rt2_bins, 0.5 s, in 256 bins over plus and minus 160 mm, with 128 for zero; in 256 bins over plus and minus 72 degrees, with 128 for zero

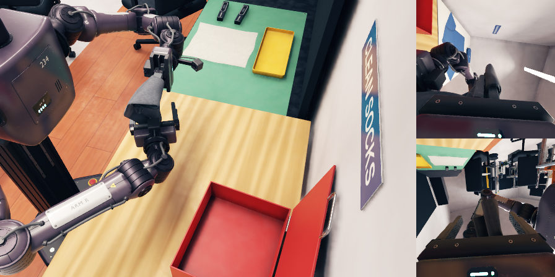R 410 84 256, -43 90 -1, -90 -43 0, 106. L 460 5 399, 14 -99 0, 3 1 100, 6. Base. Camera 755 -529 961, -18 61 -77, 96 28 0

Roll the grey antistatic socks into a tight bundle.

0 128 128 129 128 128 128 194 128 128 128 128 128 128 255 128 128 128
